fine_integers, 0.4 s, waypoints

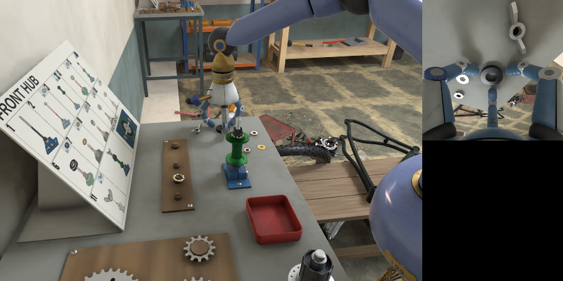R 305 -504 5, -1 0 -100, -26 -96 0, 51, tips 0 -33 133, 28 16 133, -30 17 133. Base. Camera 619 215 451, -31 -79 -53, -93 37 -1
30496,-50370,541,31134,-4175,-167,5076,0,-3347,13290,2811,1643,13341,-2966,1684,13348,0,0,0

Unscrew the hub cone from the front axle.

30624,-50097,11377,30908,-5464,-127,4013,0,-2878,13214,2430,1384,13275,-2376,1398,13257,-16,4,-3
